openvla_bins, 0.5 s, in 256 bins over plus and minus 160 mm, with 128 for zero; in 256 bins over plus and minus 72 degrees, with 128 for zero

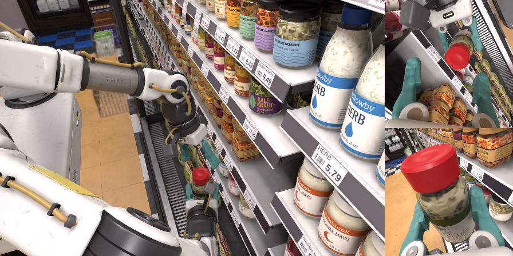R 26 159 746, 4 -46 88, 100 -5 -7, 54. L 16 72 673, 32 80 51, -76 -10 64, 72. Camera 649, -8 -79 -61

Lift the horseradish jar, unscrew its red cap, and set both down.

128 128 128 128 128 128 155 130 158 154 136 113 146 198
